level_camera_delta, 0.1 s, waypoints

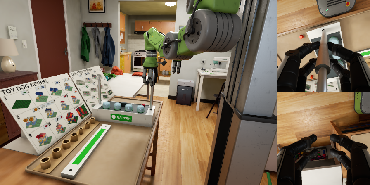R 324 213 1346, 0 100 0, -37 0 -93, 26, tips 18 -21 146, 18 21 146, -18 21 147, -18 -21 146. L 70 213 898, 0 100 0, -49 0 -87, 9, tips 19 12 146, 18 -13 146, -18 -5 145, -18 4 145. Base. Camera 453, 1 29 96, 100 -3 0

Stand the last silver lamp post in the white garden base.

R501500500500500500501t500500500i500500500m500500500r500501500 L500508502500500500491t500467479i500546465m500541464r500459464 B500501500
